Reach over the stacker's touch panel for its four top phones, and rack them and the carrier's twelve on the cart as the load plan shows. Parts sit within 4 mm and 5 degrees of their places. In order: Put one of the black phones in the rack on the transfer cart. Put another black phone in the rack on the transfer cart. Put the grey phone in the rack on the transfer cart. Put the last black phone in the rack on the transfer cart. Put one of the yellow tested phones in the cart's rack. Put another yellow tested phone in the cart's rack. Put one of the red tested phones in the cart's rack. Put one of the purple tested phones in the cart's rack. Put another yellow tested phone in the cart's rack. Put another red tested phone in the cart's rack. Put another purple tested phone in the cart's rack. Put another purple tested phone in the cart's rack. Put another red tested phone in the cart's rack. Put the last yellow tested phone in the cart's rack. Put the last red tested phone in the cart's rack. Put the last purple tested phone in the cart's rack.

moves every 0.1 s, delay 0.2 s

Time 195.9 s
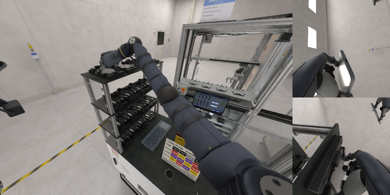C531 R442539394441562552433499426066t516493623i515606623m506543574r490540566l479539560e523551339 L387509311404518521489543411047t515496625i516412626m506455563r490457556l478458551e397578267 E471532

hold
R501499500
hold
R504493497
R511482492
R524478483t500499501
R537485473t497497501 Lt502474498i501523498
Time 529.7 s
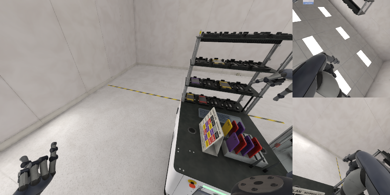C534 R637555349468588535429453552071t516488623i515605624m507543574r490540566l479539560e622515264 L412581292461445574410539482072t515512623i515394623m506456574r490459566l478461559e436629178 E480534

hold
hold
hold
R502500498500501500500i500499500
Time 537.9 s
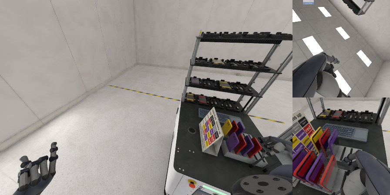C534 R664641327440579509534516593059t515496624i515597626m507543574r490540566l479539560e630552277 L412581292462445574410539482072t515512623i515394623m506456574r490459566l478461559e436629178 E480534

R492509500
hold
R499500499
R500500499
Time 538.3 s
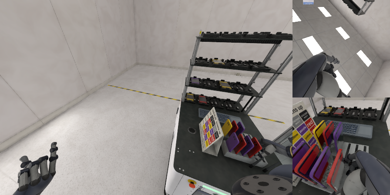C534 R659647328439579509534516593058t515497624i515597626m507543574r490540566l479539560e629553277 L412581292462445574410539482072t515512623i515394623m506456574r490459566l478461559e436629178 E480534

Rt499500500
Rt500508500i500491500
Rt499511500i500489500
Rt500511500i500499500
Ri500504500
Rt500506500i500489501m500500499r500500499l500500499
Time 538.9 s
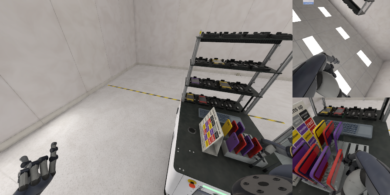C534 R660647328440579509534516593049t515504625i515593625m507543574r490540566l479539560e629553277 L412581292462445574410539482072t515512623i515394623m506456574r490459566l478461559e436629178 E480534

Rt500514500i501476500m500500497r500500497l501500497
Rt501520499i502468499
Rt502522498i502472498m500500497r500500497l501501497
Rt502524498i502472498m500500497r500500497l501500497
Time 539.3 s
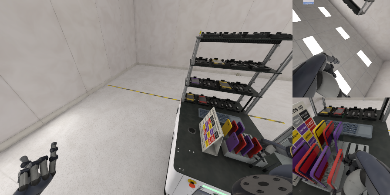C534 R660647328440579509534516593047t515507625i515593626m507543573r490540565l479539559e630553278 L412581292462445574410539482072t515512623i515394623m506456574r490459566l478461559e436629178 E480534

Rm500500497
Ri501473499m500500497r500500497l500500498
Rm500500497r500500497l500500498
hold
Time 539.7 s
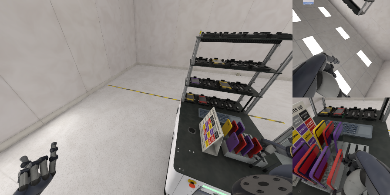C534 R660647328440579509534516593046t515506625i515591626m507544568r491540561l480539555e629553277 L412581292462445574410539482072t515512623i515394623m506456574r490459566l478461559e436629178 E480534

R499498499i502473498m500500497r499501498l500501498
R500486499
R500471499
R500460499m500501498r500501499l500501499
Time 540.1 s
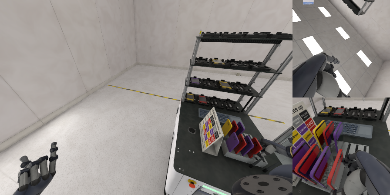C534 R659646328440579509534516593046t514507625i515592626m507544565r490540558l479540552e629553277 L412581292462445574410539482072t515512623i515394623m506456574r490459566l478461559e436629178 E480534

R499456499
R500455499
R501456500r500502499l500501499
R501456501501499500500
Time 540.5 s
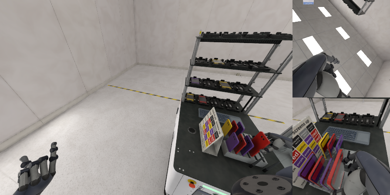C534 R660630328440580509534516593046t515506625i515591625m507545563r490541557l478541551e630541272 L412581292461445574410539482072t515512623i515394623m506456574r490459566l478461559e436629178 E480534

R501455501502498499500
R503453502503496496500
R505453503505494493500
R507458504508492491500
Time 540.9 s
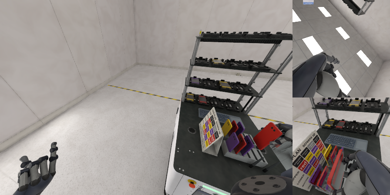C534 R660611328441580509533514594046t515506625i515591625m507545562r490543556l478542550e627528267 L412581292462445574410539482072t515512623i515394623m506456574r490459566l478461559e436629178 E480534

R509464505510490489500
R510469505510490489500
R509471505510490488500
R507472505510489488500
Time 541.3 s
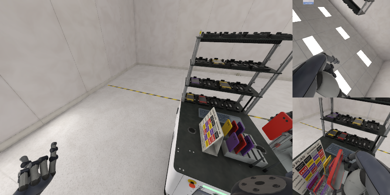C534 R664594330452587512521498598046t515506625i515591625m507545562r490543556l478542550e625521263 L412581292461445574410539482072t515512623i515394623m506456574r490459566l478461559e436629178 E480534

R506472505510489488500
R505473505510489489500
R505473506510489489500
R504475506510489488500
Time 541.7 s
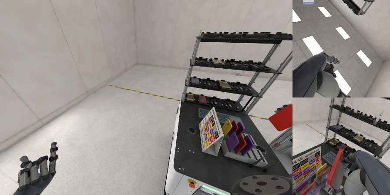C534 R668583332466592519504482598046t515506625i515591625m507545562r490543556l478542550e624519260 L412581292462445574410539482072t515512623i515394623m506456574r490459566l478461559e436629178 E480534

R503476506510489488500
R501476506510488489500
R500477506509488489500
R499478507509489488500
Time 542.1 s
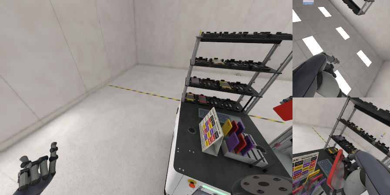C534 R670572335479594527483469594047t515506625i515591625m507545562r490543556l478542550e624519257 L412581292462445574410539482072t515512623i515394623m506456574r490459566l478461559e436629178 E480534

R498479507509489488500
R496480507509488489500
R495481507509488489500
R496483506508490490500
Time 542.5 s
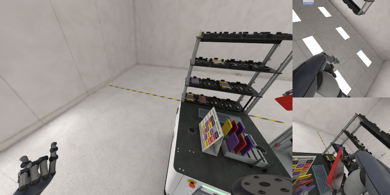C534 R670563339490592537461462584047t515506625i515591625m507545562r490543556l478542550e624519257 L412581292462445574410539482072t515512623i515394623m506456574r490459566l478461559e436629178 E480534

R496486505507492492500
R497492503504495496500
hold
hold
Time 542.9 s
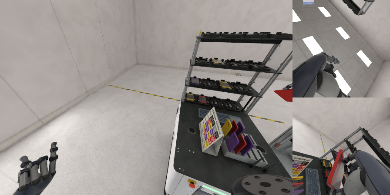C534 R668557342496589546445460573047t516506625i515591625m507545562r490543556l478542550e625519257 L412581292462445574410539482072t515512623i515394623m506456574r490459566l478461559e436629178 E480534

R500499499500500500500
hold
B506500506
B518500519
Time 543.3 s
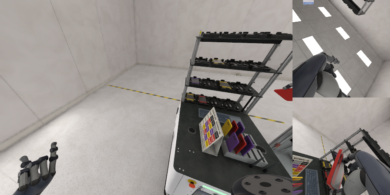C534 R668557342496589546444460573047t516506625i515591625m507545562r490543556l478542550e625520257 L412581292462445574410539482072t515512623i515394623m506456574r490459566l478461559e436629178 E480534

R497500504 B533501531
R494501510 B546501538
L495503507 B554501544
B555501548
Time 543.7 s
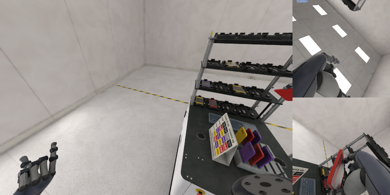C534 R668556342496588547444459572047t516506625i515591625m507545562r490543556l478542550e625520255 L412580292462444574410539482072t515512623i515394623m506456574r490459566l478461559e435629179 E480534

B551501546
L500499495 B541500538
B527499524
R502498494 B512499509
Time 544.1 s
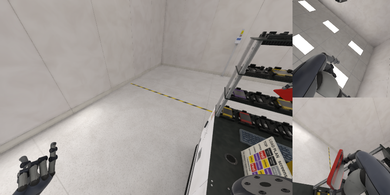C535 R668557342496589546444460573047t516506625i515591625m507545562r490543556l478542550e626519252 L412581291462445574410539482072t515512623i515394623m506456574r490459566l478461559e436629176 E480534

R504498492 L504497495
hold
L501499497
hold
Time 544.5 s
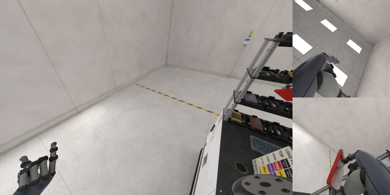C534 R668557342496589546444460573047t516506625i515591625m507545562r490543556l478542550e625520257 L412580292462445574410539482072t515512623i515394623m506456574r490459566l478461559e436629178 E480534

hold
R499500501
hold
hold
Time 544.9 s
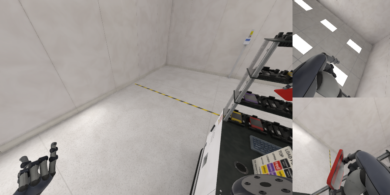C535 R668556342496589546444460573047t516506625i515591625m507545562r490543556l478542550e625520256 L412581291461445574410539482072t515512623i515394623m506456574r490459566l478461559e436629177 E480534

hold
B500500500
hold
B504500497
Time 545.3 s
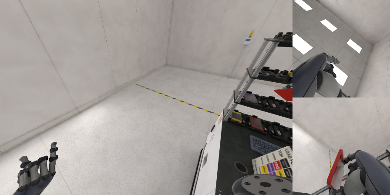C534 R668557342496589546444460573047t516506625i515591625m507545562r490543556l478542550e625520257 L412581292462445574410539482072t515512623i515394623m506456574r490459566l478461559e436629178 E480534

B512500491
B521500483
B530499476
B539499470
